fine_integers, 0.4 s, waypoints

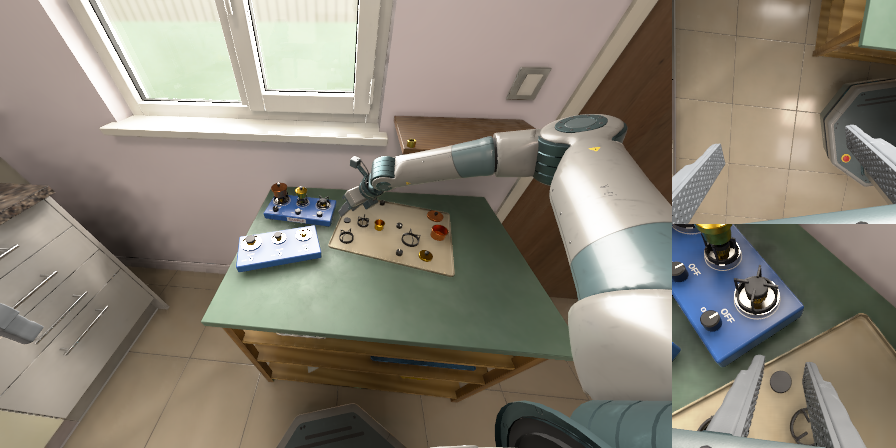R 738 -157 838, 49 24 -83, 44 -90 0, 41. L 331 466 1025, 0 0 -100, 0 -100 0, 128. Base. Head -10 43. Camera 136 -12 1354, 72 -12 -69, -17 -99 0
73828,-15743,83795,-28136,-6536,-8463,4072,33089,46636,102522,31403,7,-33,12800,0,0,0,-1675,7564

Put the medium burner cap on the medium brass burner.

73924,-15689,80124,-28109,-6542,-8525,3572,33094,46634,102524,31412,7,-21,12800,-4,6,5,-1675,7564
